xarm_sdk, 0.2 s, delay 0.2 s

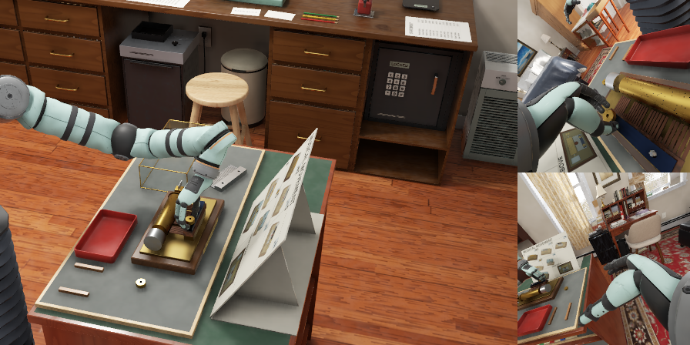R 412 -135 1013, -5 91 -41, 99 1 -11, 81, tips 13 -10 103, 18 89 104, 3 90 105. L 519 396 899, 0 1 -100, -7 100 1, 28, tips 13 -19 105, 18 -59 105, 3 -59 105. Base. Camera 1328 -485 1894, -46 67 -58, 80 59 4
right.set_servo_cartesian([412.2, -135.1, 1013.1, -165.4, -64.8, 77.3])
right.set_gripper_position(850)
right.move_thumb(12.6, -10.3, 103.3)
right.move_index(17.8, 89.0, 104.3)
right.move_middle(3.4, 89.6, 105.3)
left.set_servo_cartesian([518.8, 396.2, 899.0, 179.5, -0.2, -175.9])
left.set_gripper_position(291)
left.move_thumb(13.3, -19.1, 104.6)
left.move_index(18.1, -59.4, 105.4)
left.move_middle(2.9, -59.2, 105.3)
base.move(0.0, 0.0, 0.0)

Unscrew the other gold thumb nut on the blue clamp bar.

right.set_servo_cartesian([411.8, -135.1, 1013.0, -165.5, -64.9, 77.4])
left.set_servo_cartesian([518.7, 397.8, 899.5, 180.1, 0.1, -183.6])
left.set_gripper_position(290)
left.move_thumb(13.2, -19.4, 104.6)
left.move_index(18.1, -60.0, 105.2)
left.move_middle(2.9, -59.3, 105.4)
base.move(0.0, 0.1, 0.0)
